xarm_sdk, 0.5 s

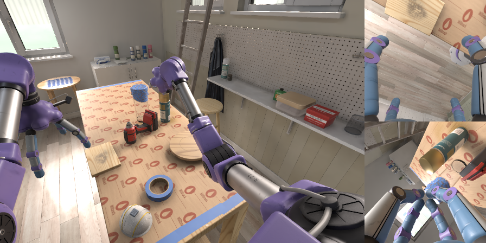R 882 -527 1204, 82 -24 -53, 20 97 -13, 13, tips 0 -17 179, 16 0 179, 0 16 179, -16 0 179. L 737 7 1139, 0 0 -100, -42 -91 0, 195, tips 0 110 179, 110 0 179, 0 -110 179, -110 0 179. Camera 90 -55 1551, 66 -52 -54, -62 -78 0
right.set_servo_cartesian([882.0, -526.6, 1204.5, -166.3, 57.3, 179.9])
right.set_gripper_position(57)
right.move_thumb(0.0, -16.5, 178.6)
right.move_index(16.2, 0.0, 178.9)
right.move_middle(0.0, 16.2, 178.5)
right.move_ring(-16.2, 0.0, 179.0)
left.set_servo_cartesian([737.3, 6.5, 1138.8, -179.9, 0.0, -24.9])
left.set_gripper_position(850)
left.move_thumb(0.0, 109.8, 178.8)
left.move_index(109.9, 0.0, 178.8)
left.move_middle(0.0, -109.9, 178.8)
left.move_ring(-109.9, 0.0, 178.8)

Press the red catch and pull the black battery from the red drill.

right.set_servo_cartesian([875.6, -491.7, 1167.0, -171.9, 44.8, 189.5])
right.set_gripper_position(58)
right.move_index(16.5, 0.4, 178.9)
right.move_middle(0.0, 16.3, 178.5)
right.move_ring(-16.6, 0.4, 179.0)
